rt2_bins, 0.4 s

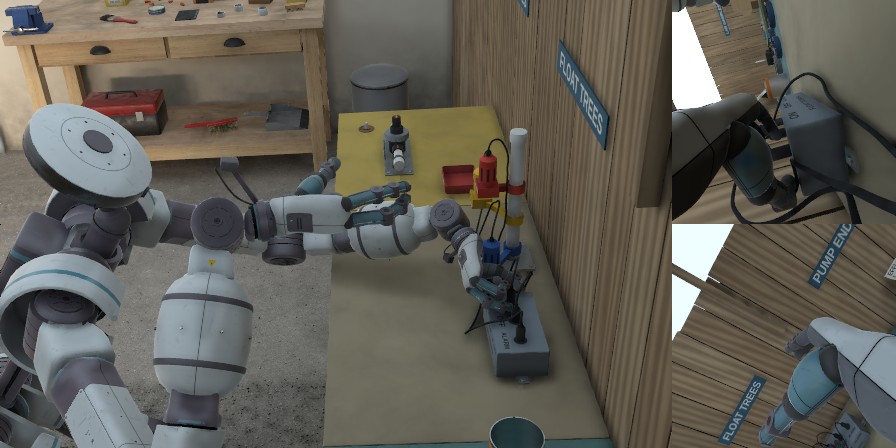R 668 -255 582, 70 72 3, 72 -69 -6, 119, tips 21 -14 152, 30 130 154, 6 130 155. L 1007 36 86, 80 -48 -36, 49 87 -7, 39, tips 19 -17 144, 22 -100 145, 8 -54 92. Base. Camera 598 -1403 1211, 1 85 -53, 100 -6 -7

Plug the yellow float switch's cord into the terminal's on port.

0 128 128 128 128 128 128 0 128 128 128 128 128 128 128 128 128 86 150 142 128 128 128 161 130 124 127 128 129 128 128 128 128 128 128 128
